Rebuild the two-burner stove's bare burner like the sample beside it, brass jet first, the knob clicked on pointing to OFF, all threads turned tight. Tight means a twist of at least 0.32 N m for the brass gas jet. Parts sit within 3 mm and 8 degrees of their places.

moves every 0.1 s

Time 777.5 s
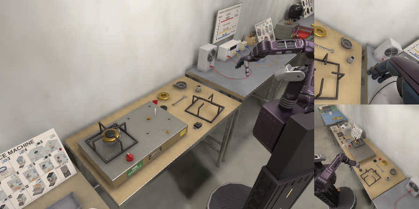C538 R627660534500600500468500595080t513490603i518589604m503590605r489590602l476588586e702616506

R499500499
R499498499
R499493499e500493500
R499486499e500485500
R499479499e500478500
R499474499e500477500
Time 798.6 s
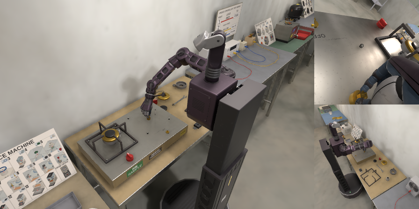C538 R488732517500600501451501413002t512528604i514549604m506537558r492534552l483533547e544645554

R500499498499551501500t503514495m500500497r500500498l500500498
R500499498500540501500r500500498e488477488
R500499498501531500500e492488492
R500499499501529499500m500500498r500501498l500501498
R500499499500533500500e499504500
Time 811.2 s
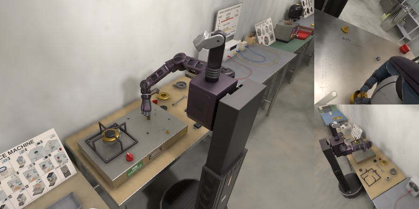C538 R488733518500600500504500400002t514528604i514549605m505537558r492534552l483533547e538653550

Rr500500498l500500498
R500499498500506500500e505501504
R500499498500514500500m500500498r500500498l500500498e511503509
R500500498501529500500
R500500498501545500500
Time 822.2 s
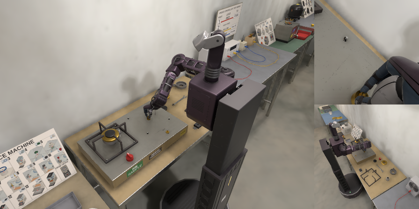C538 R487733517500600499438501578000t514530604i513549605m505538553r491536547l482535542e537654549

R503501500501559500500e451471450
R503500500501548500500
R504500499501534500500t500510497i502489496
R504500499500513500500t500504499i501495499e490493485
R504500499500494500500t500499500i499500500e498496497
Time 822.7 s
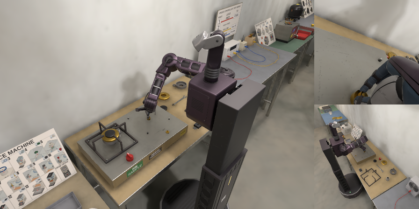C538 R487733517500600500490500600001t515530604i514550606m505538553r491536547l482535542e523645533

R503500498500473500500t499498500i499502500e512504518
R502501499500455500500t498496500i499503499e522507531
R501501500500444501500t499496500i500502499
R500500500500440501500
R499499498499440501500
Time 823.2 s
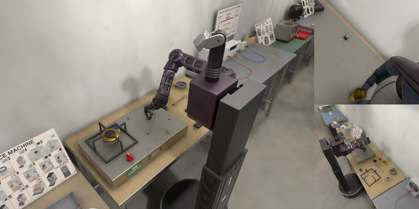C538 R488733518500600501421500561008t514525604i513554605m505538553r491536547l482535542e532644544

R499499498499440500500t500499500m500500501r500500501l500500501
R499499498500440500500m500500502e522484517
R500499499500439501500t499499500m500499503r500498502l500499503e517484512
R500499499499439501500m500499504r500498503
R500499500499439500500i499501500m500500503r500500502l500500503
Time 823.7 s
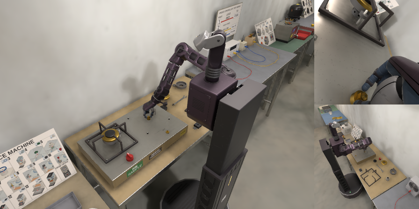C538 R488733517500600500406500465009t513524604i513555605m505537556r491534550l481534545e541637552

R501500499500440500500t499499500m500500503r500498503l501499503
R501499499500440500500t499502500i499499500m500500506r500499505l501499504e498514500
R501499498500440500500t499505500i500496500e496528500
R501500500501440499500t500501500
R501500502501452499500i501496500m500500501
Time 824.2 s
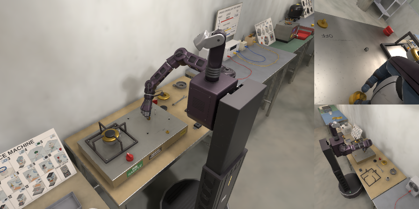C538 R488733517499600499481499402007t513524605i513552605m505537562r492533555l482533550e540645551

R501500500501466499500t500502499i500499500
R501500500501487500500t500507498i500496499m500500499e505520503
R501500499500506500500t500513497i501492497m500500497r500500498l500500498
R501500500500528500500t501515496i502489496
R500500499501545500500t501514496i502489496m500500497r500500497
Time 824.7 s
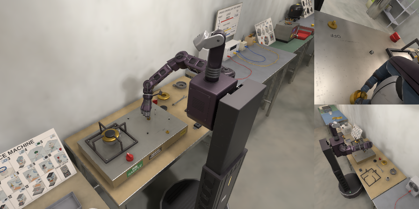C538 R488733517500600500477500403003t512528604i513550605m505537560r492533553l482533548e541651552

R500499498500555500500t502514496i502488496m500500497l501500498
R500500498500558500500r500500498
R500499499499549500500t505515495m500500497r500500498l501501498
R500499499500537500500r500500498l500500498e488477488
R500500499500528500500
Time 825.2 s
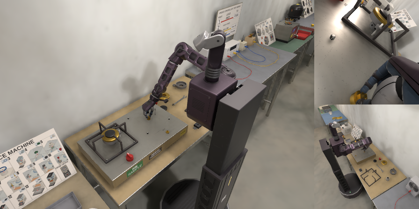C538 R488733517500600499413499451002t511528604i514548605m505537556r492533550l482534545e541637551

R501500499501525500500m500500498r500501498l500500498e496496496
R501500499501527500500t505512496i501492497m500500498e498501499
R500500499500538500500t505507498i500496498m500500498r500501498e502511504
R499500499500549500500t505509498i501493498m500501498l500501499e507530509
R500500498500556500500t504510497i501492497r500501499e509550509
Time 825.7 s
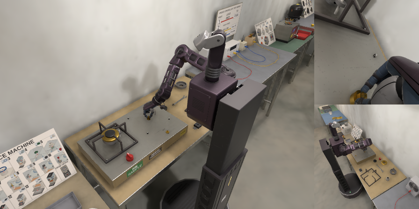C538 R488733517499600499401499515003t513528604i513549605m505538553r492534548l482534543e541641552

R501500499500558499500t504512496i502490497e500550500
R501500499500559499500t503513496i502488496e484537485
R501501498501559499500t502512496i502487495r500501499e464506469
R500501497501559499500i501488495e450478453
R500500498501557500500e452471449
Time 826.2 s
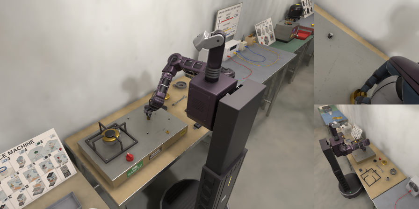C538 R488733517500600499460501592001t514530604i513550605m505538553r492536547l482535543e531650543

R501500498501545500500
R501500498500529500500t501509497i501491497
R501500499500507500500t500503499i500497499
R501500499500488500500t500499500i500501500
R501500499500469500500t500497500i500503500e513504519
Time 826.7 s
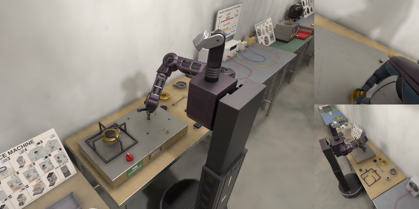C538 R488733517501600500486500599003t515529604i513551605m505538553r492536547l482535543e523645534

R500500499500455501500t499497500e521503528
R499500499499449501500e526500532
R499500498499447500500
R500500498499448500500
R500500498500447500500t500498500r500500501
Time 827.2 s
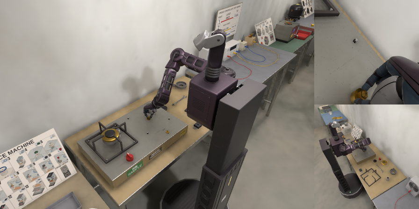C538 R488733517501600500412501548007t514526604i513554605m505538553r492536547l482535543e534644547

R500499499500448501500
R500499500499448501500t498504500i499502500m500499510r500498509l500498507e540512530
R500499500499448500500t498504500e538518527
R499499501499449501500t499504500
R498499499499459501500t500501500i500498500
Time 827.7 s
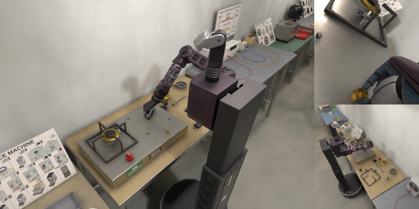C538 R488733518500600500407500462005t513529604i512556605m505537562r492534556l482533550e548644556

R497499498500473501500t500505498i501493499m500500499r500500499l501500499
R499499498500486500500t500501500i500497500m499500500r499500500l501500500
Rt500499500i500498501
Ri500498501m500500501l500500501
Ri500496500
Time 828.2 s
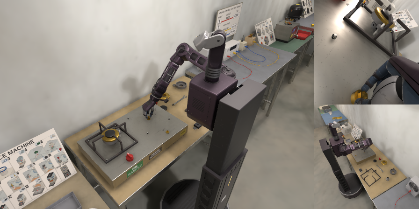C538 R488733517500600500416500446004t513527604i513552606m505537562r491534556l482533550e543639553

Rt501505499i501496499
R500500499500504500500t501511497i502491496m500500498r501500498l500500498
R500500499500512500500t501515495i502487495m500500497l501500498
R500500499500524500500i502487495r500500497e516520512
R500500499500538500500m500500497l501500498
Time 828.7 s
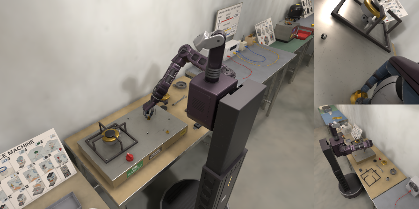C538 R488733517500600500406500466001t512529604i513550605m505537560r492534553l483533548e547642556

R500500499500548500500t502514495r500500498e515537509
R500500499500553500500t503514495m500500497r500500498l500500498
R500500499501553500500e490531491
R500500499501553500500m500500497r500500498l500500498e481525485
R500500499500552500500e468511476
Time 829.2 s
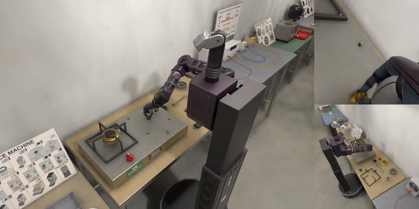C538 R488733517500600499415500553001t512530604i514550605m505537555r492533551l482533545e547659555

R501500498500553500500t504514496m500500498r500500498l500501498e453484466
R501500499501553499500e444461455
R501500500501552499500m500501498r500501498e449461450
R501500499501546499500
R502500499501534500500
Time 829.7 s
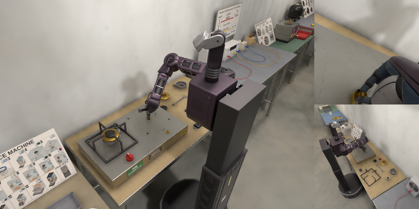C538 R488733517500600500484500599001t512530604i514550605m505538553r492534548l482534544e525647536

R502500499500520500500e488493482
R502500499500509500500
hold
hold
R501500499500492499500t502510496i501491497r500501499l500501500
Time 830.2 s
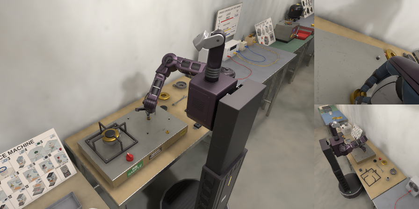C538 R488733517500600500496500600001t514530604i514550605m505538553r492534548l482534544e522645532

R501500499500482499500t500504499i500497499r500501500e507503511
R501500499500467500500t500499500i500501500r500499500l500499500e517508525
R501500499499455500500t499497500i500503500r500499500l500499500e522504530
R501500499499448500500t499496500i500503500e526499532
R500500498499447500500
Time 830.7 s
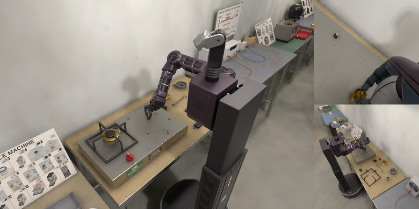C538 R488733517501600500435500576007t514526605i514554605m505538553r492534548l482533543e529646542

R500500498499447500500
R500499498500446501500t499497500i500499500m500500501r500500501l500500501
R500499499500446501500i500499500
R501499499500446501500t499505500i500496500m500499510r500500508l501499506e541512531
R500499499500446500500e539517528
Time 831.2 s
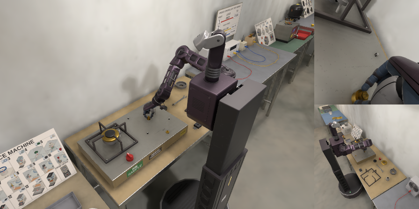C538 R488733517501600501400501496006t513526605i513553605m506537558r492534553l482533547e543643553

R500499500499448501500i500496500
R499499500499459501500t500502500i500498500
R499499499500473501500t500506498i500494498m500500499r500500499
R500500498500493501500t501512496i502489496m500500497r500500497l500500498
R500500499500511500500t501516494i502487495
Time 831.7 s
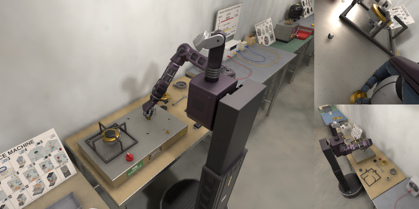C538 R488733517500600500412500453002t513528605i513550605m505537561r492534554l482532549e545640554

R500500499500530500500t501514495i502491497m500500497r500500497l501500498e518524513
R500500499500543500500t501512496i501491497m500500497l501501498e517533511
R500500499500551500500t502511497i501493498r500500498
R500500499500553500500t503512496i501491497m500500497r499500498l500500498e498536496
R500500499501553500500t503513496i501490497r499500498l500500498
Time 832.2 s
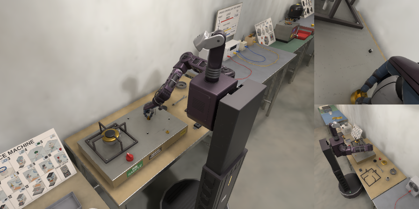C538 R488733517500600499404500528002t512530604i514551605m506537556r492534551l483533546e550655557

R500500499501552500500t503514495i502488496m500500498r500500498e475519481
R500501499501552500500t504515494i502487495m500500498r500501498l500501498e460496472
R500501500501552499500t502513495m500500498r500501498e446469459
R501500501501552499500m500500498e446458452
R502500502501551499500m500501498r500501499l500501499e457467454
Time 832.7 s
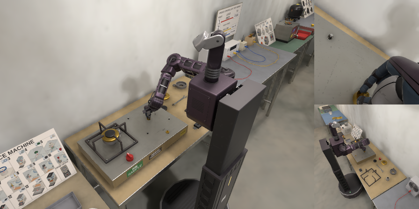C538 R487733516500600499462501593000t511532603i515549604m506537553r492535548l482534543e529650542

R504500502501541500500
R505499502501527500500
R506499501500514499500t500508497r500501499e493494489
Rt499509496i500490496e497495495
R507499500500501499500
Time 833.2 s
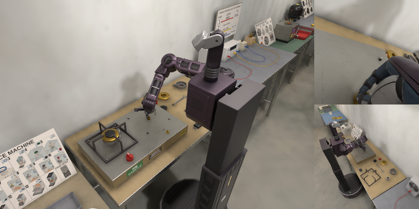C538 R486733517499600500496500600000t515535603i515547604m506538552r492536547l482535543e522645531

hold
hold
R508499500500492499500t500507497i501492497m500500501r500500501l500500501
R508499500500482499500t499500499i500499499m500499504r500499503
R507500501499468499500t498491501i498506501m500498507r500498507l501499504e517508526
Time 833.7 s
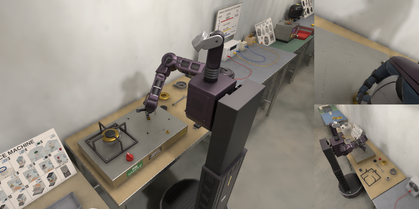C538 R486733517499600501480499598000t515534602i516547604m506537555r492535549l482535544e522644532

R506500501499456499500t498489502i498509501m500500505r500499504l501498506e524508533
R506500502500449500500t498488502i498509501m500500505e528503535
R504500500500446500500t499493501i498506500m500500504r500500502
R500500498499446500500t500498500i499501500l500500502
R499500498499446500500t500501500
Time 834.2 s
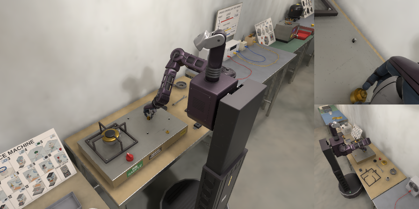C538 R488733517500600500413500549012t513522604i513557605m506536562r492534554l482533550e534644546

R500499499500446500500r500500501e545514537
R501499499500446500500t500505500i500496500r500499501
R501499501500447501500i500496500e528504519
R499498499499448501500t500505500i500501500
R499499498499458501500t500504500i500502500
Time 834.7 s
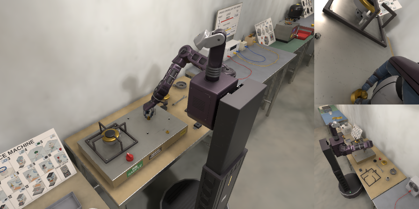C538 R488733517500600500407500463005t513528604i513555605m506537562r492533555l482533550e547644556

R499499498500473501500t500503499i501495499l500500499
R500499499500493500500t500508497i501488497m500500498r500501498l500500498
R500499499500511500500t501514495i502484495m500500497r500500497
R500500499500530500500t500511496i501490497l501500498
R500500500500544500500t500509497i501492498m500500497r500500498l501500498e520535513
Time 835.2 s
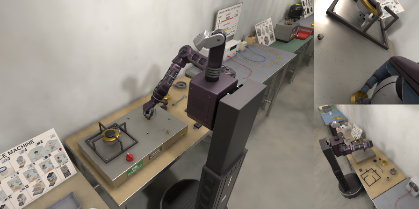C538 R488733517500600500403500474001t513530604i513549604m506537559r492534552l483533548e547644556

R500500501500551500500t501510497r500500498
R499500501500553500500t502510497i502490497m500500497r500500498l500500498e497533496
R500500501501553500500t503512496i502487495r500500498l500500498
R500500500501552500500i502488495m500500497r500500498e475519481
R501501499501552500500r500500498l500500498e462498473
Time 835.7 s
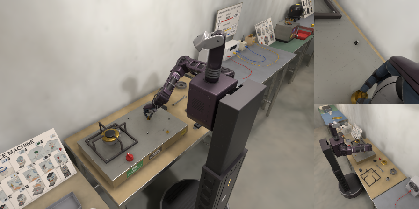C538 R488733517500600499420501560000t512531604i514549604m506537555r492533549l483533545e545659554

R501501500501552500500t505511496i501490496m500500498r499501498e448470461
R502500501501552499500i500490496m500501498l500501499e447459453
R503499502501551499500l500501499e456466453
R505499502501541499500t499508497r500501499
R507499501501528499500i501491497l500501499
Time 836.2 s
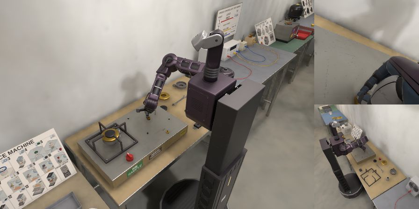C538 R486733517499600500487500599000t516536601i514546603m506538553r492535547l482534543e524647535

R508499501501514499500r500501499
Rr500501499e496493494
R508499500500501499500t499507498i501492497
Ri501492497
R508499500i501491497
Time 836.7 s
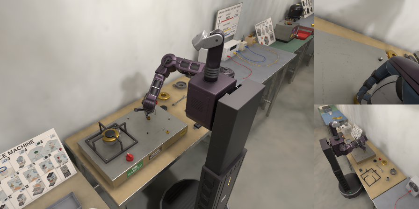C538 R486733517499600500496500600000t516536602i516545604m506538553r492536547l482535543e522646532

Rt498505498i500493497r500500501
Rt497497500i499500499m500499504l500500502
Rt497488502i498509501m500498507r500499504l501498506
Rt496485502i497512501m499500505r500499505
Rt498487502i497514502m499500505r500499504l500499503
Rt499494501i496514502m500500504l500500502
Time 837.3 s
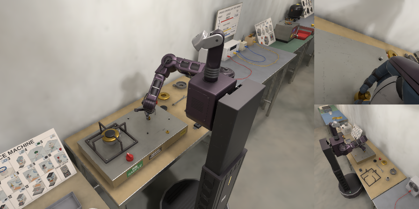C538 R486733516499600500495500600008t513523604i516549604m505537559r492534552l482533548e522646532

Ri496515502m500500503r500500502
Ri498504500
Ri500498500r500500502l500500501
Ri501495500
R500498499r500500501
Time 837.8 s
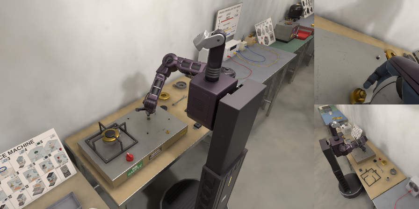C538 R488733517500600500496500600015t513521605i512560606m505537562r492534554l482533550e522646532

R501496499r500499501
R501491500e499491498
R500486499r500500501e499484497
R500481499e501481499
R500479499e502482500
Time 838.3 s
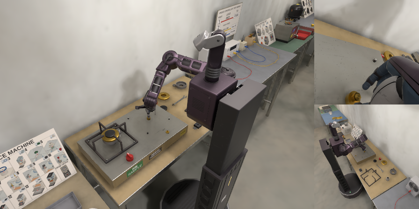C538 R488728517500600500496500600014t513521605i513558606m505537562r492534556l482533550e522640532

R500481499e502485500
R500486500e502488500
R501491499e501492499
hold
R500499499
